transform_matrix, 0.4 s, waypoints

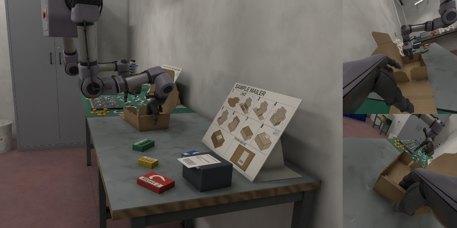R 370 -117 51, 4 2 -100, 0 100 2, 31, tips 15 24 124, 23 70 125, 5 70 126, -11 40 67, -27 38 60. L 384 235 104, -19 -49 -85, -35 85 -40, 66, tips 15 8 124, 26 -102 125, 5 -44 74, -11 -40 66, -27 -38 59. Base. Camera -215 -1432 420, 45 86 -23, 89 -46 3
right matrix: -0.999 0.000 0.041 0.370 0.000 1.000 0.016 -0.117 -0.041 0.016 -0.999 0.051; gripper: 0.031; thumb: 0.015 0.024 0.124; index: 0.023 0.070 0.125; middle: 0.005 0.070 0.126; ring: -0.011 0.040 0.067; little: -0.027 0.038 0.060
left matrix: -0.918 -0.351 -0.186 0.384 -0.224 0.845 -0.485 0.235 0.328 -0.404 -0.854 0.104; gripper: 0.066; thumb: 0.015 0.008 0.124; index: 0.026 -0.102 0.125; middle: 0.005 -0.044 0.074; ring: -0.011 -0.040 0.066; little: -0.027 -0.038 0.059
base: 0.000 0.000 0.000

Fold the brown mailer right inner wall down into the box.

right matrix: -1.000 0.002 0.001 0.366 0.002 1.000 0.010 -0.119 -0.001 0.010 -1.000 0.038; gripper: 0.032; thumb: 0.016 0.024 0.125; index: 0.022 0.071 0.125; ring: -0.011 0.040 0.075; little: -0.027 0.038 0.059
left matrix: -0.712 -0.650 -0.264 0.377 -0.347 0.653 -0.673 0.207 0.610 -0.387 -0.691 0.117; gripper: 0.071; thumb: 0.015 0.012 0.123; index: 0.026 -0.104 0.125; little: -0.027 -0.037 0.059
